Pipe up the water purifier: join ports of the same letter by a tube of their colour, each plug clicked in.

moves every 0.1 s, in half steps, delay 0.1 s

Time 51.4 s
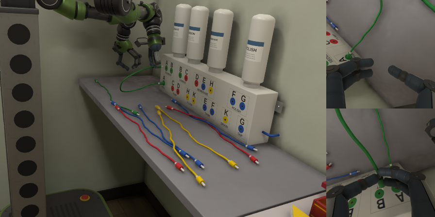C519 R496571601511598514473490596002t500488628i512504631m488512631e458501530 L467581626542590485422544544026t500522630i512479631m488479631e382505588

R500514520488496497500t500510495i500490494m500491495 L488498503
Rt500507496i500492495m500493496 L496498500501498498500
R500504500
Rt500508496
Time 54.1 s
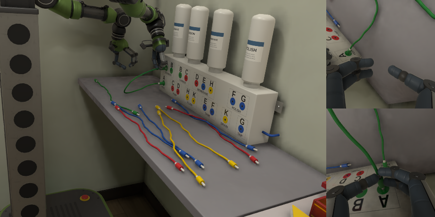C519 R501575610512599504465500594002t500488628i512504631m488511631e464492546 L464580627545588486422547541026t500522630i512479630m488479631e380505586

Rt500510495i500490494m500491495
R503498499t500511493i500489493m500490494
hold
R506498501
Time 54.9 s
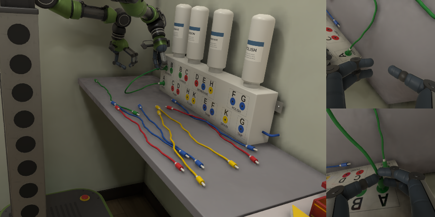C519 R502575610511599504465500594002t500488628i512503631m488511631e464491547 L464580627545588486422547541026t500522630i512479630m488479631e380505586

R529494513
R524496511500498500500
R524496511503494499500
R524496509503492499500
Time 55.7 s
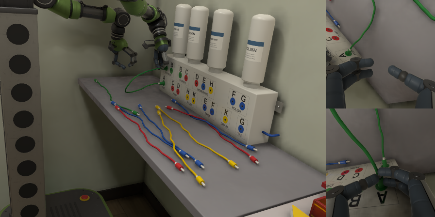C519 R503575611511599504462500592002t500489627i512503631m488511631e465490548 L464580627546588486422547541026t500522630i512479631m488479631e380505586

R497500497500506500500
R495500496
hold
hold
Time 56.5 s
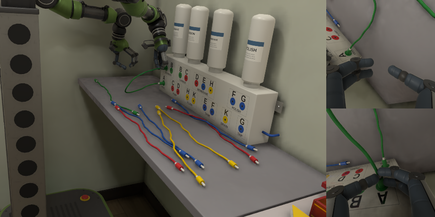C519 R503575611512599504465500594002t500489627i512503631m488511631e464491547 L465581627545588486422547541026t500522630i512479631m488479631e380505586

R491476491500498500500t500489502i500517499m500510499
R490466484501494498500t500489502i500516500m500510500 L499496502502502501500
R490462473504488495500t500494502i500509501m500506501 L502494505503506503500
R494464460510482493500 L508490512506510505500
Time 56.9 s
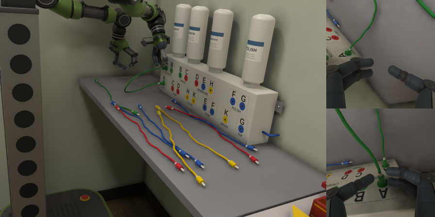C519 R502572610512599504464500593022t500480629i512518630m488519630e463493545 L464580627545588486422547541026t500522630i512479631m488479631e379505586

R498472446512474492500 L511486518509512509500
R505484436517466492500 L513482524513516510500
R510496430519462491500 L513480528515518511500
R512508426521460492500 L513480530515520511500
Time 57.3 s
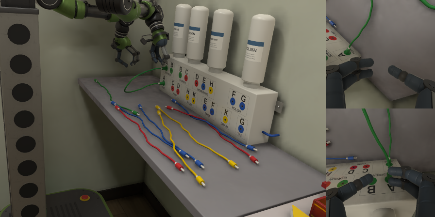C519 R502567601514598514449495586027t500478630i512521631m488521631e458501530 L466578631540591487423540549026t500522630i512479630m488479631e382505588

R515516425521460492500 L514478531515520511500
R515524425520458494500 L513478530516520512500
R515530425522458495500 L514478531517522510500
R514534427522460495500 L514480531518522508500
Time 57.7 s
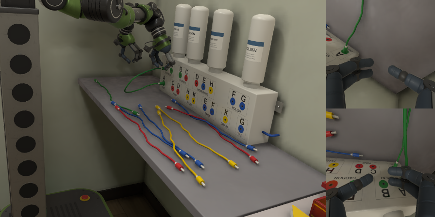C519 R505570590512595529430487570027t500478630i512521631m488521631e453506509 L468575636532594491427531561026t500522630i512479630m488479631e387506590

R514538427523460498500 L513480530518522508500
R516538428522462499500 L513480530518520508500
R516538428524462500500 L513480530518522508500
R518538429523462502500 L513480530519522507500
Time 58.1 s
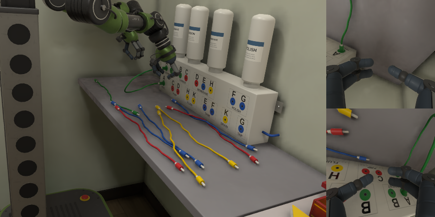C519 R507576578504590543416479550027t500478630i512521631m488521631e445507493 L470572642527596497434520573026t500522630i512479630m488479631e390506592

R518540429522462504500 L514480531519522507500
R518540429522462506500 L514480531520522505500
R518538429522464506500 L513480530518522504500
R517534435520468505500 L510482527518520504500
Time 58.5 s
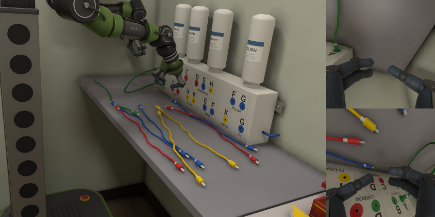C519 R510583567489584554408471527027t500478630i512521631m488521631e438506488 L473569647523597504444510582026t500522630i512479630m488479631e392507593

R515530443516472503500 L509484524516518503500
R511522457512478503500 L507486519513514501500
R508516468508484502500 L503490512508510502500
hold
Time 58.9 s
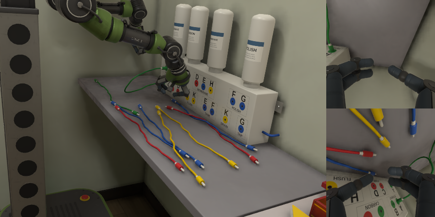C519 R513588558478578559406466510027t500478630i512521631m488521631e436506492 L474566651522597510452502588026t500522630i512479630m488479631e393507594

hold
R499500497500498500500
hold
hold
hold
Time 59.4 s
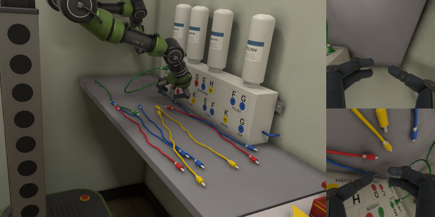C519 R513589557476577559406466507027t500478630i512521631m488521631e437506493 L474566652521597511454500589026t500522630i512479630m488479631e393507594

hold
R498498499
L497498501
R497498501
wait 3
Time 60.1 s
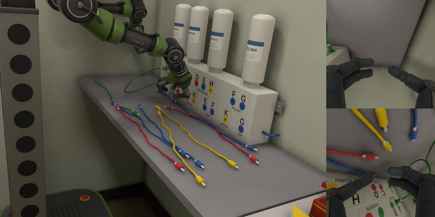C519 R513589557476577559406466507027t500478630i512521631m488521631e437506493 L474566652521597511453500589026t500522630i512479630m488479631e393507594

hold
B500495500
B500487500
B500477500
R502500492 B500469500
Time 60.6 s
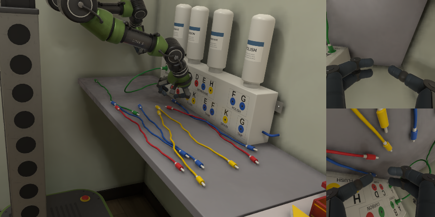C519 R514588556476578558406466507027t500478630i512521631m488521631e438506491 L475566651522597510453501589026t500522630i512479630m488479631e394507591

B500460500
B500453500
B500447499
B500442499
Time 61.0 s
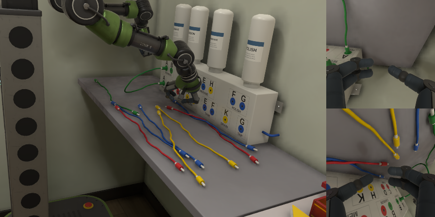C519 R520589543476577559406466507027t500478630i512521631m488521631e446506476 L482566638522597511453501589026t500522630i512479630m488479631e401507577

L498500499 B500439500
B500437500
B499436499
B499435499
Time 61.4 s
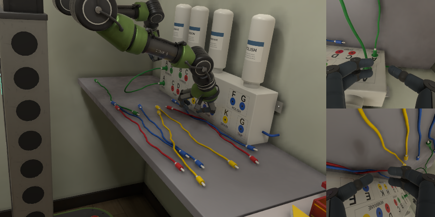C519 R532589520476577559406466507027t500478630i512521631m488521631e458506452 L494566615521597511454501589026t500522630i512479630m488479631e414507553

B500437500
B500441500
B500446500
B500451500
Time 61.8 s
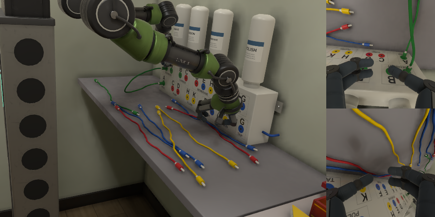C519 R547589491476577559406466507027t500478630i512521631m488521631e471506428 L509566587521597511454500589026t500522630i512479630m488479631e427507529

B500458500
B500466499
B500475499
B500483500
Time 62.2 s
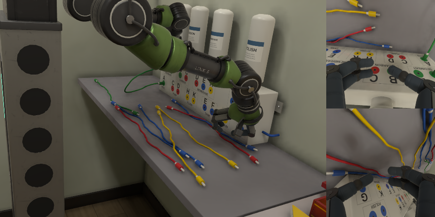C519 R556589474476577559406466507027t500478630i512521631m488521631e479506411 L518566570521597511454500589026t500522630i512479630m488479631e435507512

hold
hold
hold
hold
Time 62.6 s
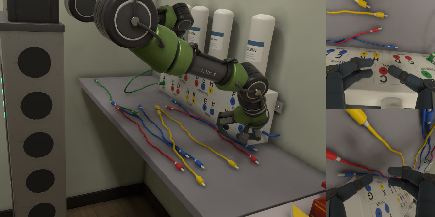C519 R558589471476577559406466507027t500478630i512521631m488521631e481506407 L520566566521597511454500589026t500522630i512479630m488479631e438507508

hold
hold
R517500506494498495500t500498500i500502500m500502500 L497532512498500504500t500502500i500497500m500498500
R535500519487496490500t500492500i500507500m500508500 L494566532497500505500t500508500i500492500m500492500
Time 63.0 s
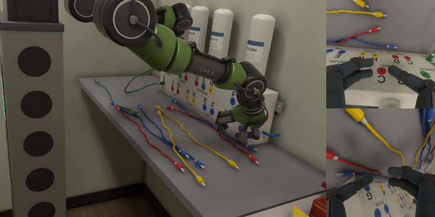C519 R557589471477577559406466508027t500478630i512521631m488521631e481506407 L519566567522597511454501589026t500522630i512479630m488479631e437507508

R550498530481494484500i500507500 L491592549497500507500
R553498533479494484500 L489596552496500509500
R550498530481496484500 L490586546t500502500
R544496525484498486500 L489572537498500508500
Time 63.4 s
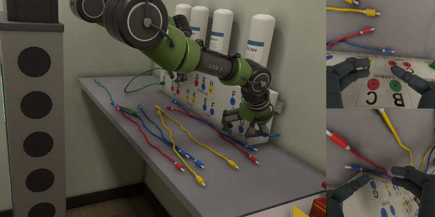C519 R564589475481584551404473508041t500471630i512528631m488528631e487507409 L518579573518598509454501589041t500530630i512472631m488472631e443507511

R534498518489498490500 L493552525
R523498513493498492500 L495534515
R514498509 L496518509499500502500
R505498503
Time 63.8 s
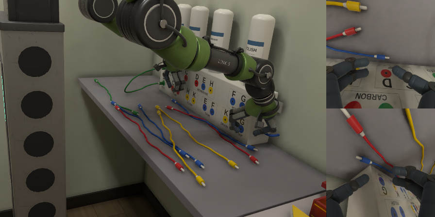C519 R571589478485588545402479508042t500470630i512529631m488529631e493507412 L517589578514599508454500589042t500530630i512471631m488471631e448506514

hold
hold
hold
R505520504 L505520503500504500500
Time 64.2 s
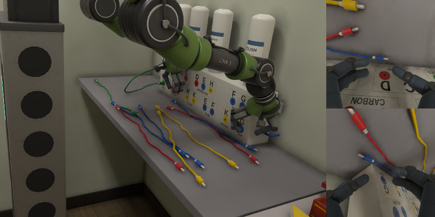C519 R572589479486589544402481508042t500470630i512529631m488529631e493507413 L517590579514599507454500589042t500530630i512471631m488471631e449506515

R511540510 L513540506500506500500
R513550510 L514552509500506500500
R511548510 L512550508
R506540505 L507542503501504498500
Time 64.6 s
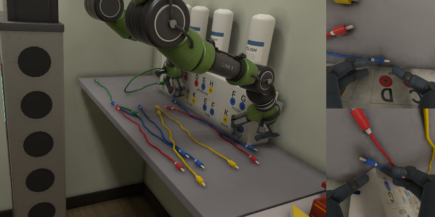C519 R574595480486589544402481508042t500470630i512529631m488529631e497507415 L519596580514599507456500590042t500530630i512471631m488471631e452506517

R500532500500500500500 L500532500501502498500
R490524493 L491522496501498498500
R481516489 L483516490500496500500
R470510484 L475510486500492500500
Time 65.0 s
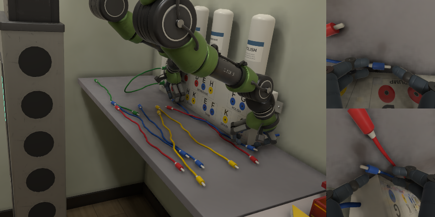C519 R574600480486589544402481508042t500470630i512529631m488529631e500506417 L519602580514599507457500590042t500530630i512471631m488471631e455505519

R465504481 L470504484500490500500
R459500479 L466500482500490500500
R455500477 L463500481500488500500
R455500477 L463500481500488500500
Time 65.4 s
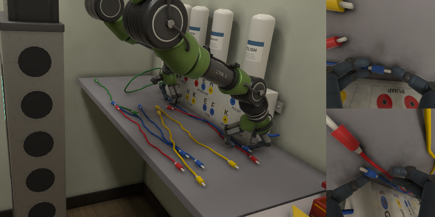C519 R568601477486589544402481508042t500470630i512529631m488529631e495507414 L514603578514599507452500588042t500530630i512471630m488471630e452506517

R455500477 L463500481500488500500
R455500477 L463500481500488500500
R457498478 L465498481500490500500
R460494482 L466494482500490500500
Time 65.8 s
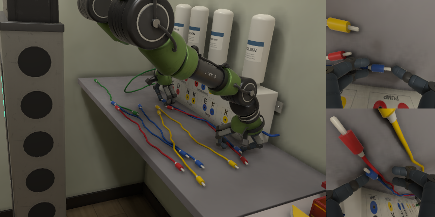C519 R562601474486589544402481508042t500470630i512529631m488529631e489507410 L509603575514599508447500585042t500530630i512471630m488471630e447506514

R466486484 L472486485500492500500
R476472489500502500500 L480472491500492500500
R486464491499506502500 L489464495500492500500
R493468497497518501500 L496466498500488500500
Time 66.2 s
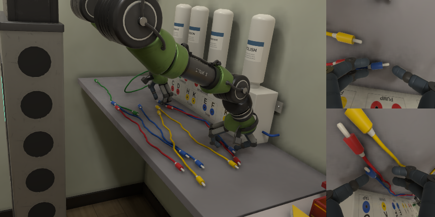C519 R556599471486589544402481508042t500470630i512529631m488529631e483506406 L504600572513599509442500581042t500530630i512471630m488471630e443507511

R498476499497530501500t500504500i500495500m500495500 L499476497498482499500t500496500i500504500m500504500
R500486500496538500500t500505500 L502486496498476499500t500495500i500505500m500505500
R500492500496544500500t500505500i500495500m500495500 L503490497496472498500t500495500
R500494500495546502500t500505500i500495500m500495500 L502494496496472498500t500495500i500505500m500505500
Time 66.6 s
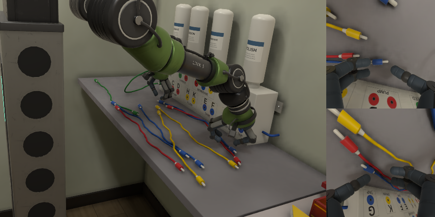C519 R556595471493590544405481525035t500473630i512525631m488526631e481506403 L504596572513599510434501575035t500527630i512475630m488474630e442507510

R500496500495548502500t500504499i500497499m500497499 L502494496496470498500t500498499i500501500m500501500
R500496500495548502500t500503500i500498500m500497500 L502494496498470499500t500494498i500504499m500504499
R500496500495548502500t500505498i500496499m500496499 L502494496499470497500t500498499i500501500m500501500
R500496500495548502500t500501500i500499500m500499500 L502496496497470497500t500494497i500505498m500505498
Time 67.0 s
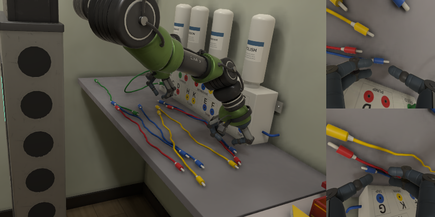C519 R556594471504591541416481550027t500478629i512522631m488522631e482506402 L505596572512599510422503562027t500522628i512478630m488478630e444507512

R500496500495550502500t500499500 L501496498497470497500t500499500i500501500m500501500
R500496500496548505500t500498501 L501496498496470498500t500502502i500500501m500501501
R499496502496548505500 L502496496496472498500
R501496503496548505500 L502494496498472499500
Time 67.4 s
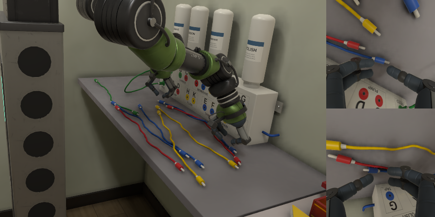C519 R557594471513592536433481572026t500478629i512520630m488521630e485506403 L505595571512599511412505548024t500521629i512480630m488479630e447507513

R499496502496548505500 L502494496499472497500t500501500
R500496500496548505500 L502494496499470497500
R500496500497548505500 L502496496497470497500
R500496500497548505500 L502496496497470497500
